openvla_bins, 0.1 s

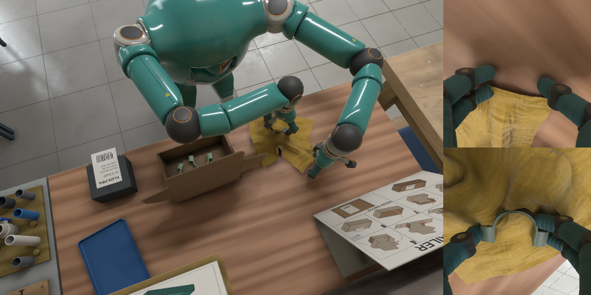R 198 -79 937, 6 33 94, -76 -59 26, 58, tips 0 -44 145, 12 25 144, -12 37 146. L 311 57 893, -2 35 94, -52 80 -31, 44, tips 0 30 144, 12 -31 145, -12 -32 145. Base. Camera 1646, 1 -36 -93

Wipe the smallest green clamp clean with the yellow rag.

128 128 128 128 128 128 87 128 128 128 128 128 128 128 128 128 128 128 128 128 128 128 96 128 128 128 128 128 128 128 128 128 128 128 128
